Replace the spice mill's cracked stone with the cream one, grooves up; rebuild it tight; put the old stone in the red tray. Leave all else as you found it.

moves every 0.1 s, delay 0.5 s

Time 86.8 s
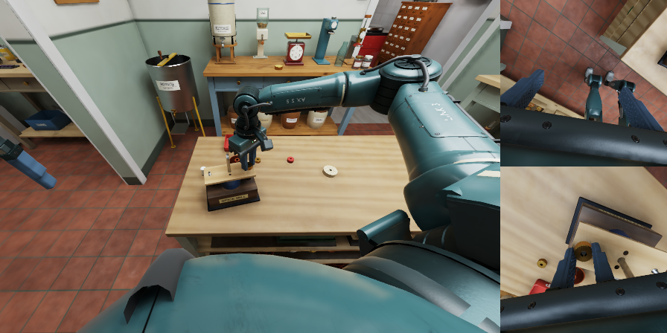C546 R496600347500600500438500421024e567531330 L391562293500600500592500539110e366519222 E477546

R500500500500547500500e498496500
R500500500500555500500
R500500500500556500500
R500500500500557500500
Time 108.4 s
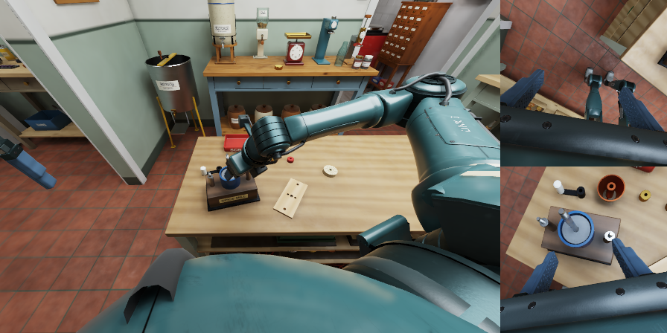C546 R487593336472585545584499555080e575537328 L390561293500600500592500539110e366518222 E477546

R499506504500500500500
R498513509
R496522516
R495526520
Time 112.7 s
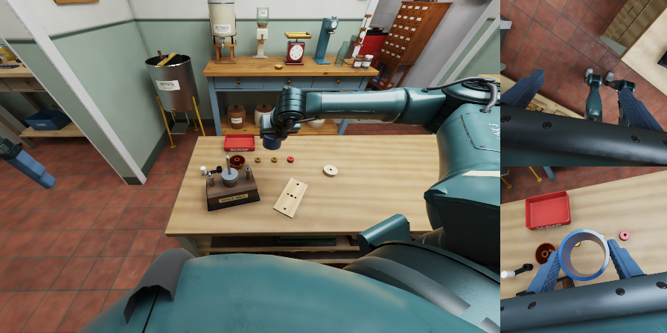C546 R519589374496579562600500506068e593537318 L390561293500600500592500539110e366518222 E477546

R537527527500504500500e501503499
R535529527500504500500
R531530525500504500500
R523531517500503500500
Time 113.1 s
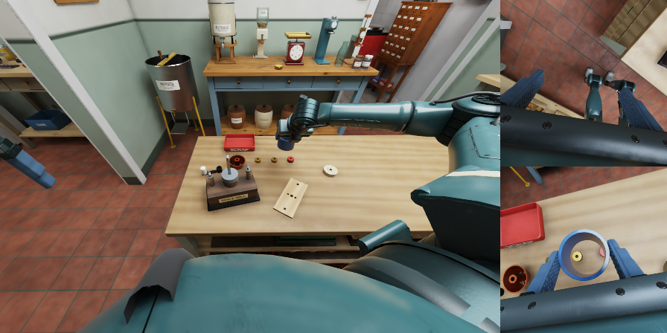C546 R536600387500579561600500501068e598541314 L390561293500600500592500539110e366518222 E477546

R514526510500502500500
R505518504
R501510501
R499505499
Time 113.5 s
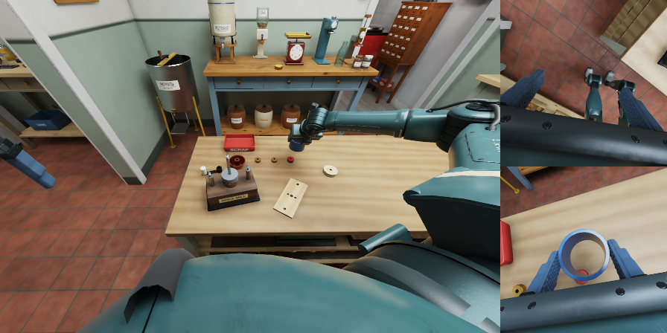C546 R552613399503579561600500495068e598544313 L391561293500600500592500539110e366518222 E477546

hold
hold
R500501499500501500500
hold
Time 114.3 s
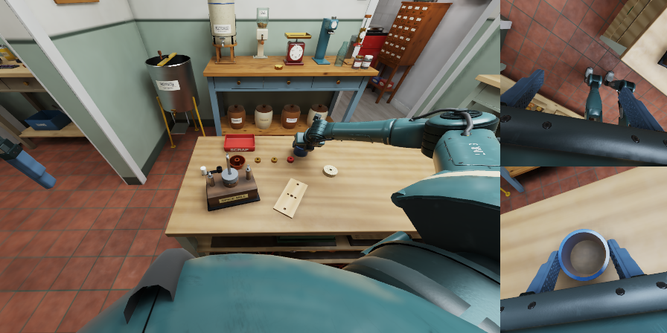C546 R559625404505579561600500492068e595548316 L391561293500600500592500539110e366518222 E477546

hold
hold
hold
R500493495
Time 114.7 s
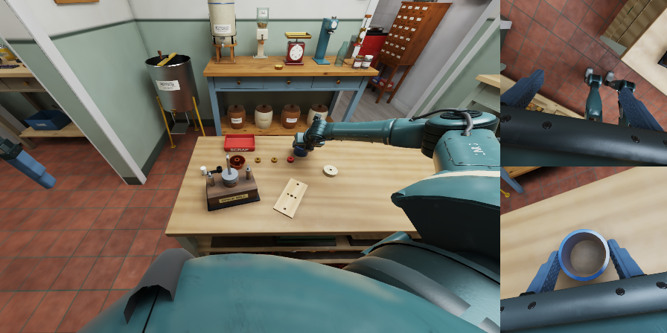C546 R559625404506579561600500491069e595548316 L391561293500600500592500539110e366518222 E477546

R499484489
R496472483500499500500
R491463478500497500500
R483461474500497500500
R475466472500497500488
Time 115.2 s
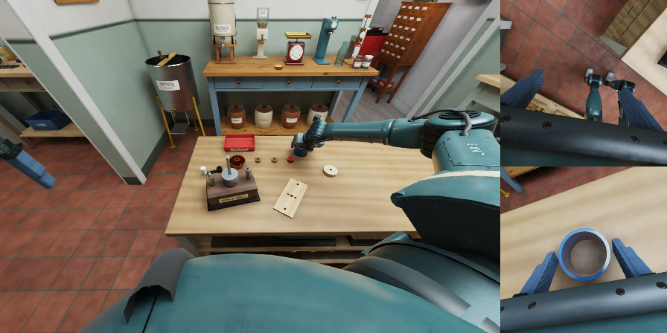C546 R559625404505579561600500491080e595549316 L391561293500600500592500539110e366518222 E477546

R467471470500496500500e503490498
R464476469499496500500
R462479469499496500500
R462481469500497500500
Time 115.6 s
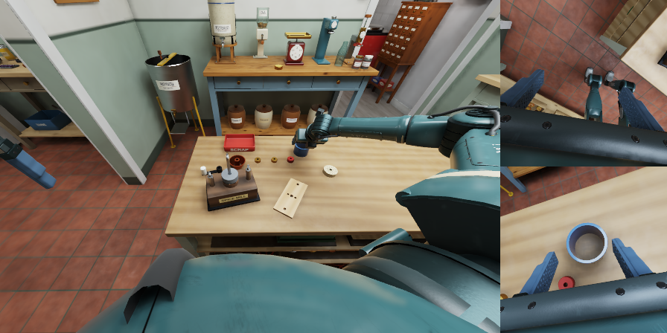C546 R557614397504579562600500493080e601545311 L391561293500600500592500539110e366518222 E477546

R462482469500497500500
R461481468500496500500
R461481468499496500500e482493517
R462481469499497500500e477492518
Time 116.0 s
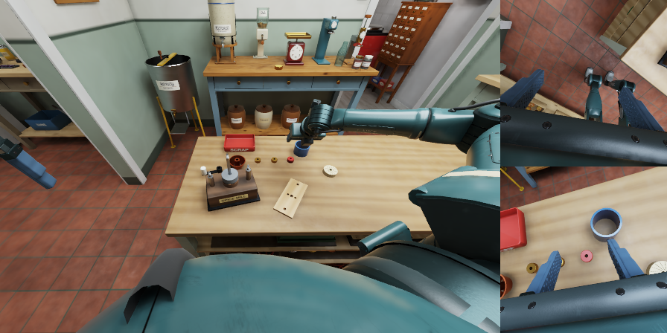C546 R544601384501579562600500499068e603541309 L391561293500600500592500539110e366518222 E477546

R461481469500497500500e473492520
R461481469500497500500e471492520
R462481469500496500500e468489519
R462482468499496500500
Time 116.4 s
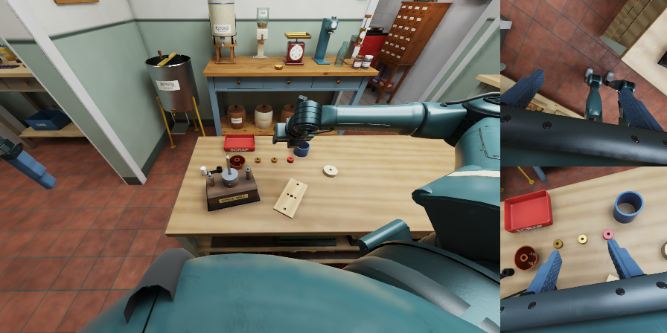C546 R527593371498578562600500504068e599540313 L391561293500600500592500539110e366518222 E477546

R462482469500497500500
R461486469500496500500
R462498469500495500500
R466512473499495500500e459502510
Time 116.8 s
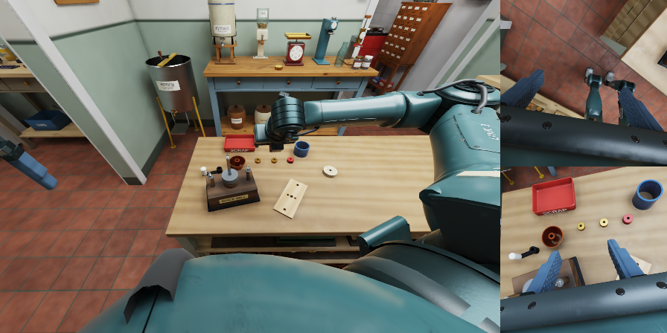C546 R510585357495579562600500508068e588537322 L390562293500600500592500539110e366519222 E477546

R476529481499496500500e471511507
R486540489500496500500e483520504
R494537495500497501500e494520502
R498524498500498501500
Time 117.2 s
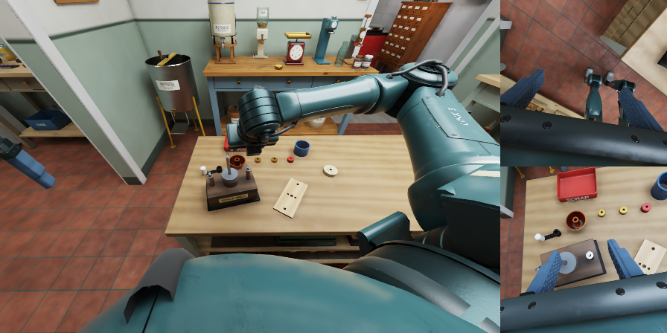C546 R493577344491579561599500514068e571532329 L391561293500600500592500539110e366518222 E477546

R500512499
hold
hold
hold
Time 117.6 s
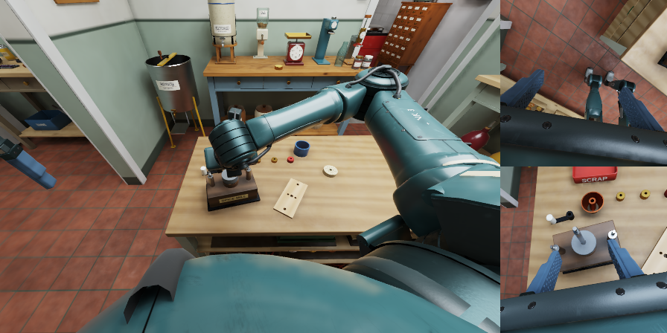C546 R483588335488579560598500520068e557537333 L391561293500600500592500539110e366518222 E477546

hold
R499506505
R497512510
R496521517
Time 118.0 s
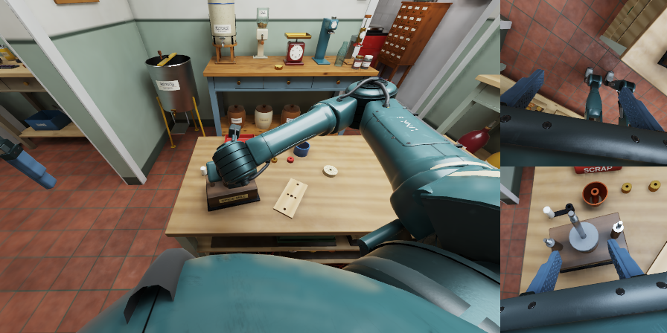C546 R482594335486579560598500522068e557540333 L391561293500600500592500539110e366519222 E477546

R495526520500499500500
R496523518
R497515512
R498508507
R499504502
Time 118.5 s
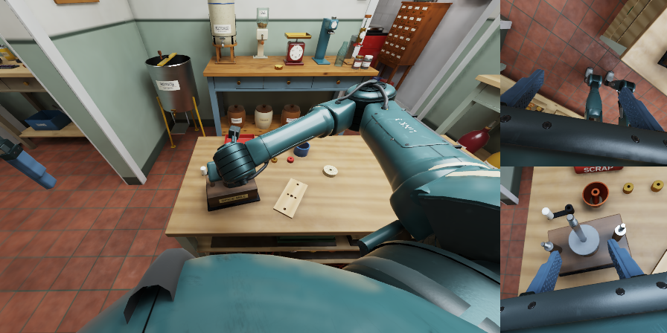C546 R481598338486579560598500522068e557542333 L391561293500600500592500539110e366519222 E477546

hold
hold
R500500500500500500476
hold
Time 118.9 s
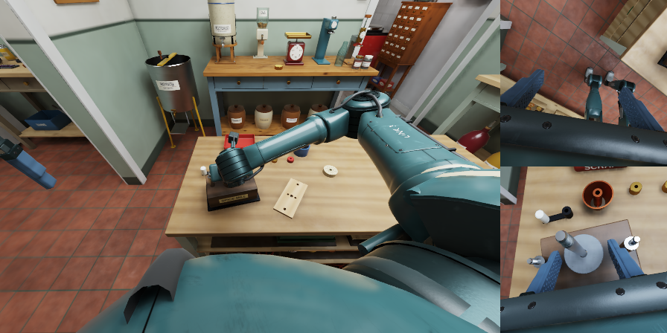C546 R480607345486579560597500523068e558546332 L390561293500600500592500539110e366519222 E477546

hold
hold
hold
hold
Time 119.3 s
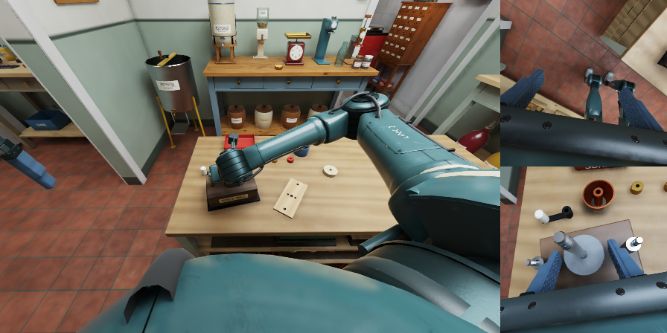C546 R480607345486579560597500523068e557547332 L390561293500600500592500539110e366519222 E477546

R500491500
R500479500e502486501
R500464500e502477501
R500452499
R500446500
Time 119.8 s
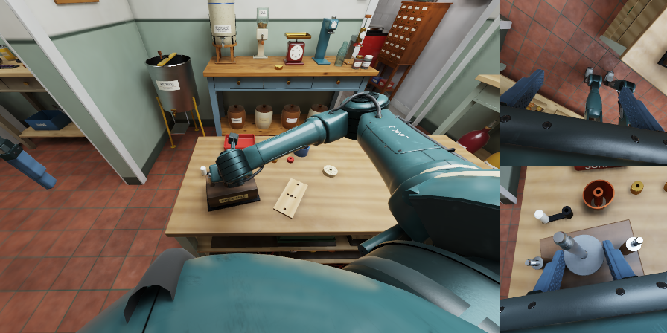C546 R480607345486579560597500523056e558547332 L391561293500600500592500539110e366519222 E477546

R501447502
R506455508500501499500
R511468516
R519492528500502500500e523495494
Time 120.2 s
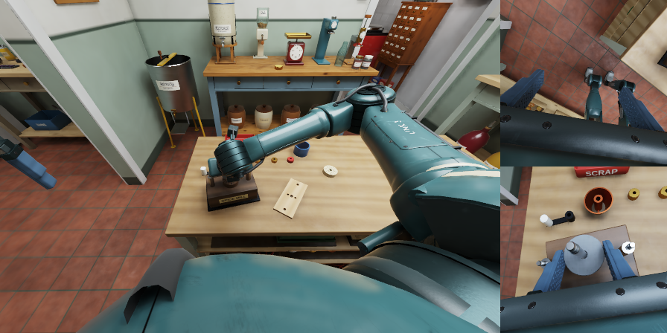C546 R480599345486579560597500523056e558542333 L391561293500600500592500539110e366519222 E477546

R525514537
R528527539501502500500
R527532539
R526533538
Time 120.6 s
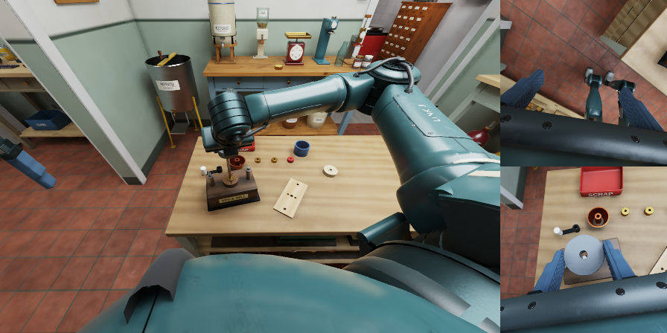C546 R481577346486579560597500522056e561531332 L391561293500600500592500539110e366519222 E477546

R526533537500501501500
R527534537e515512493
R526533537500501500500
R526533538500502500500
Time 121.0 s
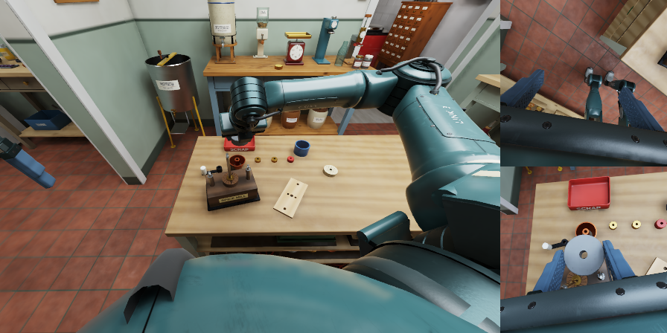C546 R491579360488579560598500520056e572533329 L390561293500600500592500539110e366518222 E477546

R526534538
R527533537501501500500
R526533537501501500500
R525536536e492511503
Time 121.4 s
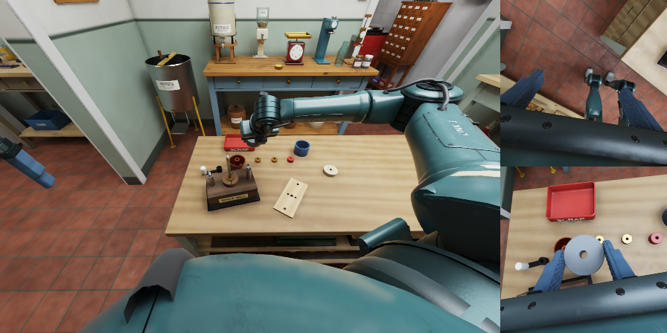C546 R502594376488579560598500519056e580540326 L391561293500600500592500539110e366518222 E477546

R522537532500501500500
R516535524500502500500
R509530515
R503521507
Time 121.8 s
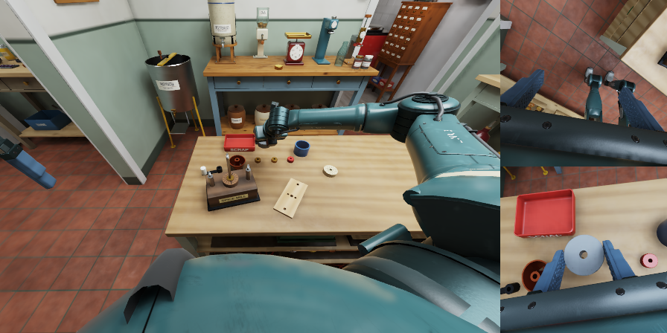C546 R514609392490579560599500517056e583545324 L391561293500600500592500539110e366518222 E477546

R501512502
R499505500
hold
hold
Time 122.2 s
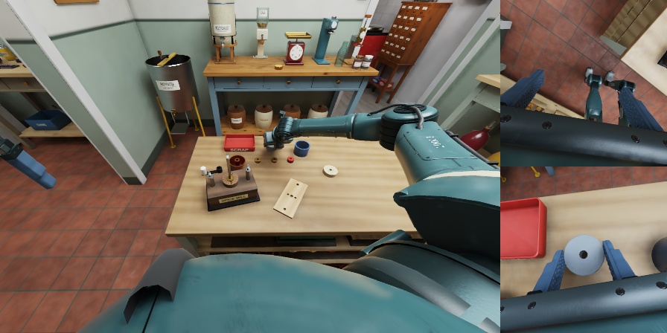C546 R524625406491579561599500515056e579551325 L391561293500600500592500539110e366519222 E477546

R499502499500500500513
hold
hold
R500499500
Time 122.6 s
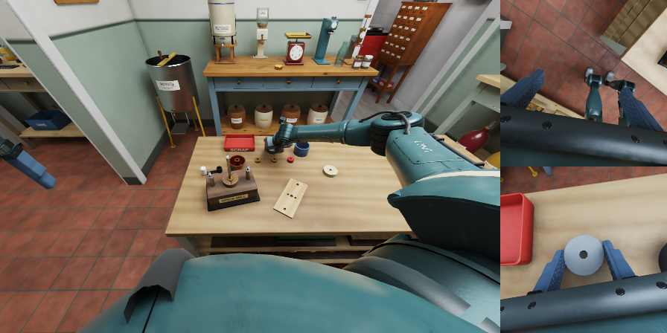C546 R525631408491579561599500514056e576554326 L390561293500600500592500539110e366519222 E477546

hold
hold
hold
R501492494
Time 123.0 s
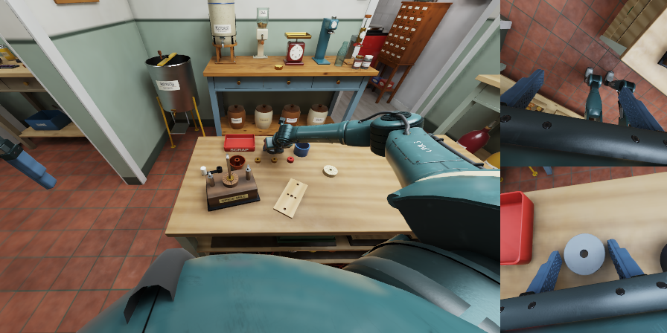C546 R525631408491579561599500514068e576555326 L391561293500600500592500539110e366519222 E477546

R502482488
R501468487
R500457486
R495452482500499500500e517477494
R490451477
R485456470500499500500
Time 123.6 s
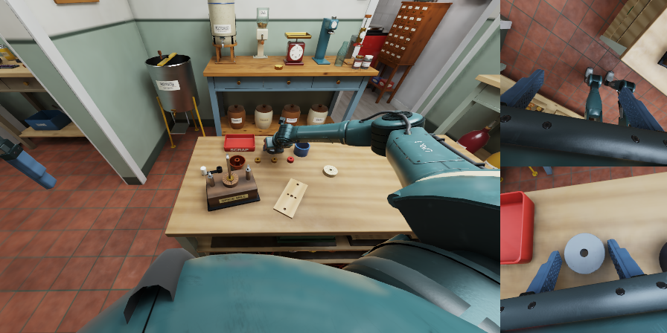C546 R525631407491579561599500514069e578554326 L391561293500600500592500539110e366519222 E477546

R480462465499498500500
R475468460
R472474458
R471477457500499500500e491489506 Le500500500
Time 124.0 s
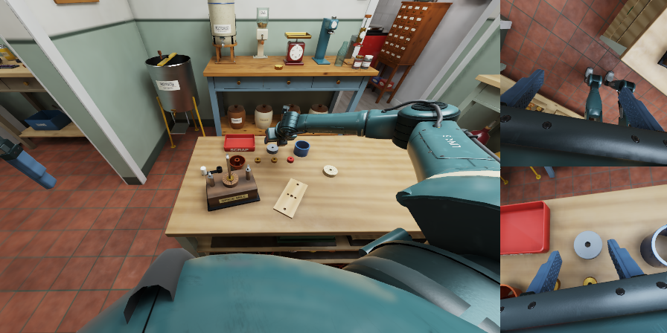C546 R524613400491579561599500515069e585546323 L390561293500600500592500539110e366519222 E477546

R471477456
R471477456500499500500
R470477456
R470477456499499500500
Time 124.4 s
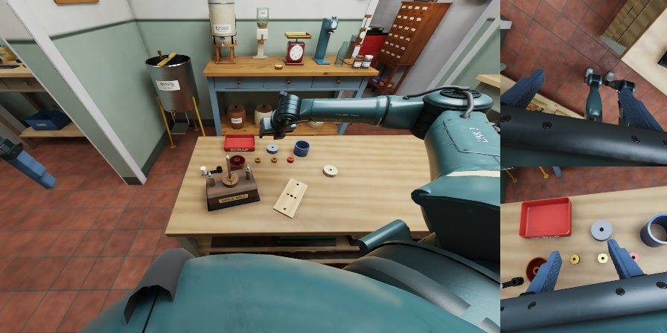C546 R516596385489579561599500517069e589540321 L390561293500600500592500539110e366518222 E477546

R471478456499498500500e470484511
R471482455
R471489456500499499500
R475509463
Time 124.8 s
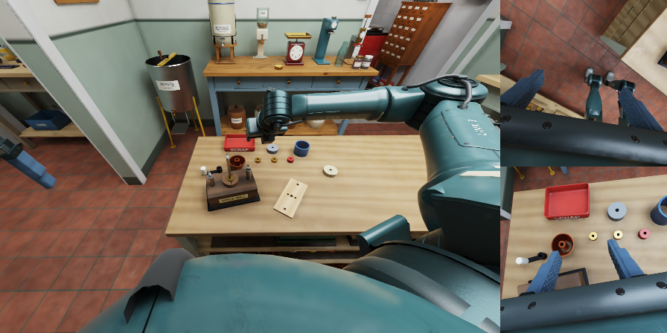C546 R504586367489578561598500518069e584536324 L391561293500600500592500539110e366519222 E477546

R481530472499498500500
R489546484
R495551492
R499542498500499500500e495521501 Le500499500
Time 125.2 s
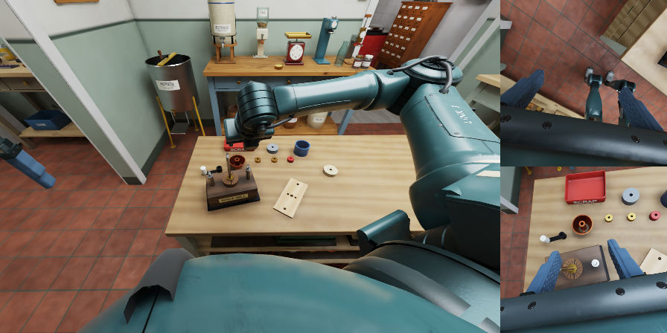C546 R491576348487579561598500520069e571530329 L390561293500600500592500539110e366518222 E477546

R500528500e498511500
R500515500
hold
hold
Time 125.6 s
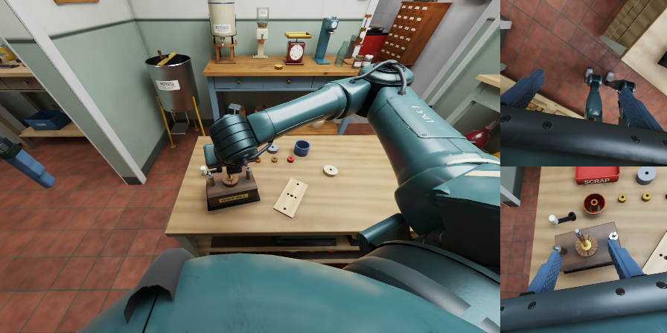C546 R482586336487579560598500522069e558535333 L391561293500600500592500539110e366518222 E477546

hold
hold
hold
R499505504
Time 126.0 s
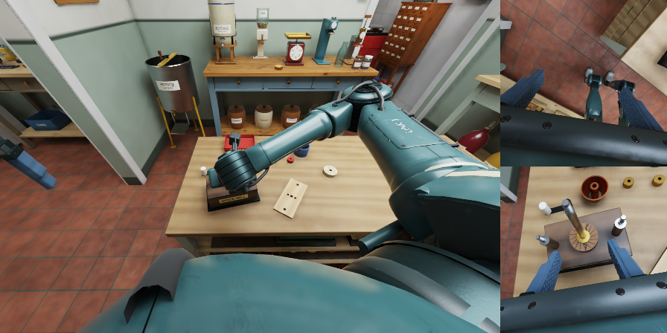C546 R482601335486579560597500522069e556542333 L391562293500600500592500539110e366519222 E477546

R498512509
R497521516
R495525521
R496523519
R497516513
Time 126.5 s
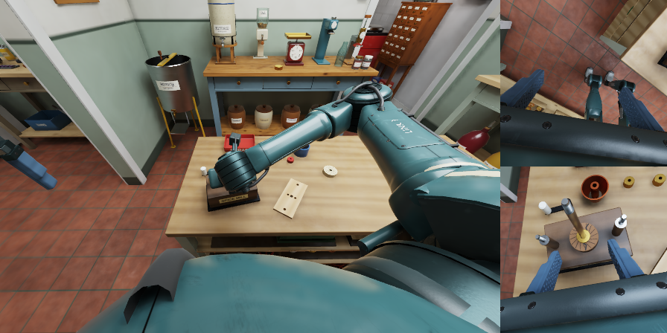C546 R482601335486579560597500522069e556542333 L390562293500600500592500539110e366519222 E477546

R498508506
R499504501500499501500
hold
hold
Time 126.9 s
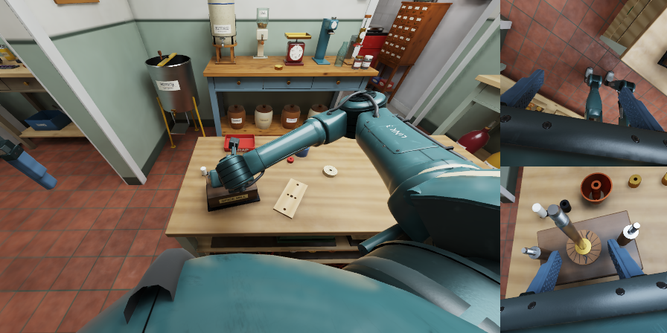C546 R480610342487579560598500522069e556546333 L390562293500600500592500539110e366519222 E477546

hold
R500500500500500500476
hold
hold
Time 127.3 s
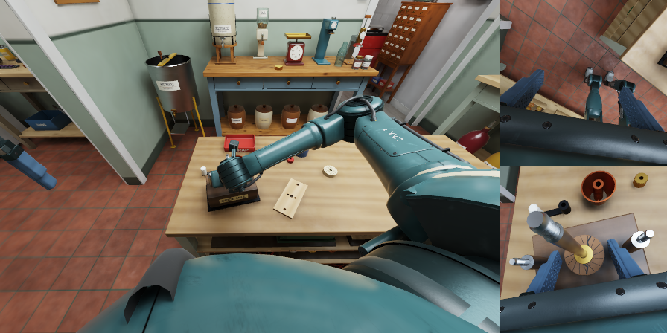C546 R480613345486579560597500523069e556549332 L391562293500600500592500539110e366519222 E477546

hold
hold
hold
hold
hold
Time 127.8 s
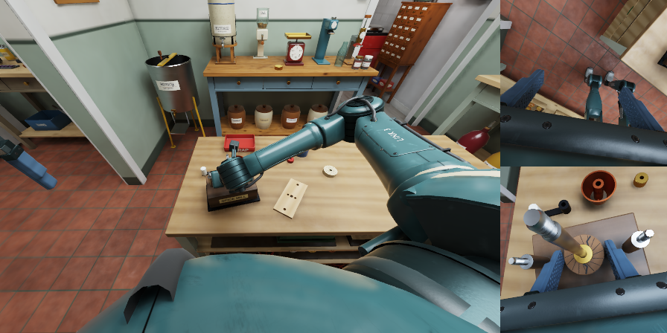C546 R480613345485579560597500523056e557549332 L391562293500600500592500539110e366519222 E477546

R500494500
R500486500
R500473500e501484501
R500461500e502477501
R500454500e504475501
R500451500e503473499
R500450500
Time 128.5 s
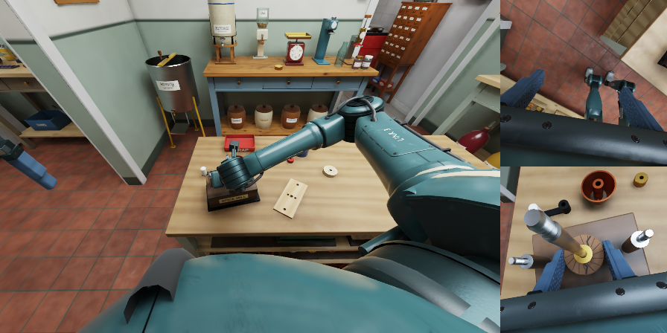C546 R480613345485579560597500523055e557548332 L391562293500600500592500539110e366519222 E477546

R501452501
R506459504
R512471507
R522491512
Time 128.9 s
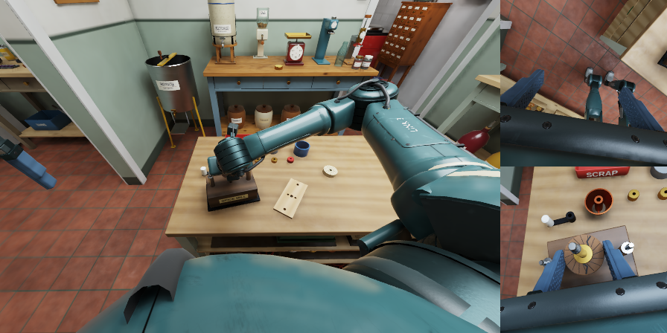C546 R480597345485579560597501523055e558540333 L391561293500600500592500539110e366519222 E477546

R531510517
R536525520
R538533521e539514485
R538536521
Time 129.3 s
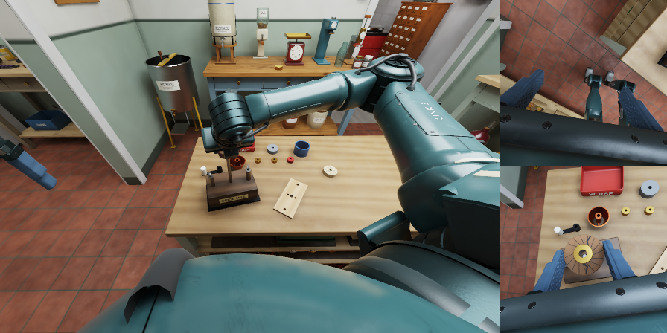C546 R481577345485579560597501523055e561530332 L391562293500600500592500539110e366519222 E477546

R537535520501501500500
R536537519
R535541518
R529545515
